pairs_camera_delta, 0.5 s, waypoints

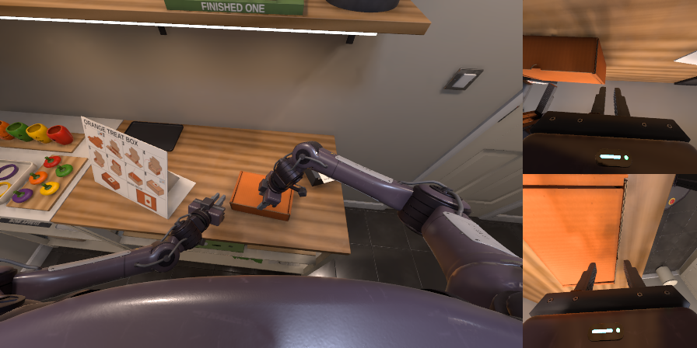R 0 97 733, -39 50 77, -12 80 -59, 50. L -155 88 735, 27 -40 88, -95 -26 17, 14. Base. Head 0 56. Camera 771, 0 -56 -83

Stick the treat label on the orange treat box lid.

R: position x=+1 y=+0 z=-4 rotation rx=+0.4 ry=+0.0 rz=+0.0 | L: position x=+0 y=+1 z=-2 rotation rx=+0.1 ry=+0.0 rz=+0.0 | base forward=+0 left=+0 turn_left=+0.0 | head pan=+0.1 tilt=+0.0
